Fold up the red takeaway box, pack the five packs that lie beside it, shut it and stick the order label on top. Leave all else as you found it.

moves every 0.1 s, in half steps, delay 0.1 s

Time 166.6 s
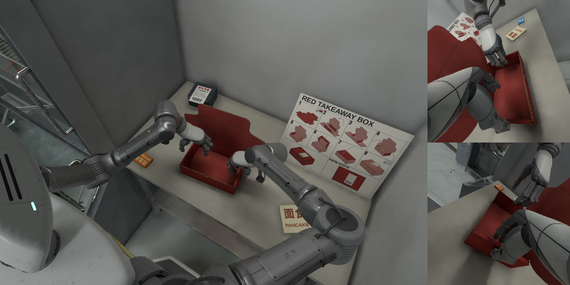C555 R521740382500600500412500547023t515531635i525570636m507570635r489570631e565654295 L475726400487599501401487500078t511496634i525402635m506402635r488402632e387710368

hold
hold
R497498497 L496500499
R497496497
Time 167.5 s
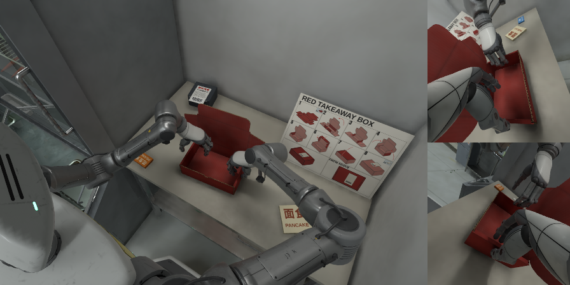C555 R520740381500600500412500547022t515531635i525570636m507570635r489570631e565653295 L475726400487599501401487499078t511496634i525402635m506402635r488402632e385711367

R500498500500496500500i500494500m500495500r500495500 L432500515502462494500e458524464
R499496502t500500499i500494500m500495500r500495500 L433498517503462497500e464522463
R501498502500498500500t500498500i500494500m500495500r500495500 L436500516503464497500
R503498503500496500500i500493500m500495500r500495500 L436500516501464496500
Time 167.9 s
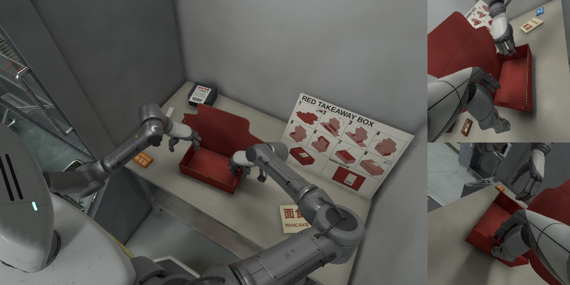C555 R521740382500600500411500545011t516535634i525562636m507563635r489563631e565654296 L461726404491600500404492472078t511496634i525402635m506402635r488402632e376716358

R504498501t500499500i500494499m500495500r500495500 L432502515501464496500
R504498499i499499499m500495500r500495500 L426504513503464497500
R511498489500502500500t501509498i499495498m500499499r500494500 L419510509503464497500
R520498479501506498500t502517495i498492497m500499498r500495500 L412516505501464496500
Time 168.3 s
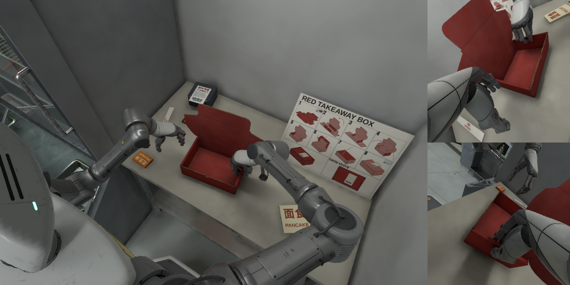C555 R522740382500600500410500543008t516533634i525557635m507557636r489557632e565654295 L446726408496600499415496447078t511496634i525402635m506402635r488402632e366720349

R528500472501510498500t502523492i498488495m499497497r500496498 L404524501501464496500
R528500472500510500500t502521493r500495498 L399528498503466497500
R528498472500510500500t502521493m500496498 L395530497502466499500e453510421
R525498476500510500500t502521493 L404528497501468498500
